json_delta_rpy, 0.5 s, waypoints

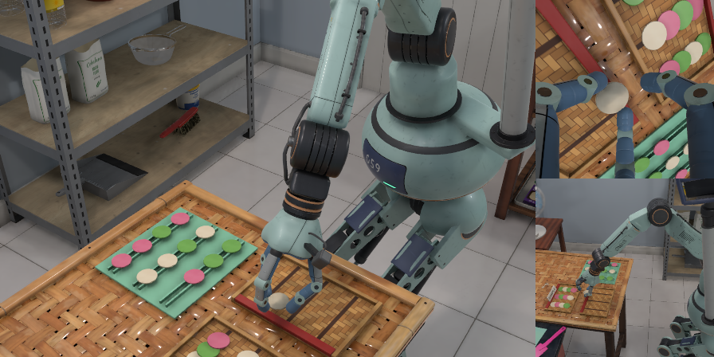R 524 312 81, 39 13 -91, 72 -66 22, 38, tips 0 -28 147, 22 13 146, -24 14 146. Base. Camera 929 944 853, -43 -69 -58, -85 53 0

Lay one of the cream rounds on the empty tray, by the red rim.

{"arm": {"position": {"x": -48.6, "y": 55.7, "z": -15.0}, "rotation": {"roll": 0.2, "pitch": 0.9, "yaw": 0.2}, "grip": 0.26, "thumb": {"thumb_x": 0.0, "thumb_y": 1.3, "thumb_z": -0.3}, "index": {"index_x": 0.7, "index_y": -0.2, "index_z": 0.1}, "middle": {"middle_x": 0.7, "middle_y": -1.5, "middle_z": -0.5}}}
